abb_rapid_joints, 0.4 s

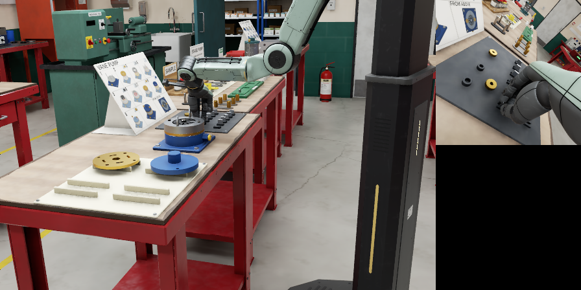R joints -11 18 70 -40 -83 85, 639 -21 28, 2 -5 -100, 34 -94 5, 0, tips 19 45 148, 30 64 150, 8 65 149, -13 48 76. Torso joints 813. Base. Camera -507 1352 490, 58 -76 -30, -80 -60 -2
MoveAbsJ [-11.3,18.4,69.9,-39.8,-83.2,84.7], vmax, fine, tool0;
g_MoveTo 0.0;
Set_thumb [19.2,45.3,147.8];
Set_index [30.4,64.0,149.7];
Set_middle [7.8,64.8,149.0];
Set_ring [-13.4,48.3,75.9];
Set_torso [813.4];
Set_base [0.0,0.0,0.0];

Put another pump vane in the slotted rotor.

MoveAbsJ [-11.4,18.2,71.2,-39.8,-84.0,84.0], vmax, fine, tool0;
Set_thumb [20.4,54.4,144.9];
Set_index [29.1,58.6,147.6];
Set_middle [7.5,60.8,147.1];
Set_ring [-13.4,48.8,71.9];
